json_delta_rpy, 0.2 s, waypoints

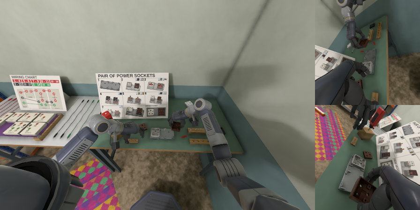R 541 -43 94, 0 -1 -100, 11 99 0, 53, tips 15 12 124, 24 79 125, 6 80 125, -10 42 56, -22 42 51. L 383 191 134, 0 0 -100, -64 76 0, 71, tips 15 -4 124, 24 -90 125, 6 -89 125, -10 -40 66, -21 -39 60. Base. Camera 114 15 693, 70 12 -70, 17 -99 0

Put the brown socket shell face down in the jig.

{"right": {"position": {"x": -19.2, "y": 33.5, "z": -15.0}, "rotation": {"roll": 0.5, "pitch": 0.1, "yaw": 11.6}, "grip": 0.41, "thumb": {"thumb_x": 0.9, "thumb_y": 15.4, "thumb_z": -1.7}, "index": {"index_x": -0.5, "index_y": -9.0, "index_z": -0.8}, "middle": {"middle_x": -0.4, "middle_y": -8.0, "middle_z": -2.0}, "ring": {"ring_x": -0.1, "ring_y": -0.2, "ring_z": 0.3}, "little": {"little_x": 0.7, "little_y": -0.8, "little_z": 0.6}}, "left": {"position": {"x": -0.4, "y": 0.0, "z": 0.1}, "grip": 0.73, "thumb": {"thumb_x": 0.2, "thumb_y": 0.4, "thumb_z": 0.0}, "index": {"index_x": 0.0, "index_y": -0.2, "index_z": 0.0}, "middle": {"middle_x": -0.1, "middle_y": 0.4, "middle_z": 0.0}, "ring": {"ring_x": -0.1, "ring_y": -0.1, "ring_z": -0.2}, "little": {"little_x": 0.3, "little_y": 0.1, "little_z": -0.1}}, "base": {"forward": -0.4, "left": 0.1, "turn_left": 0.0}}
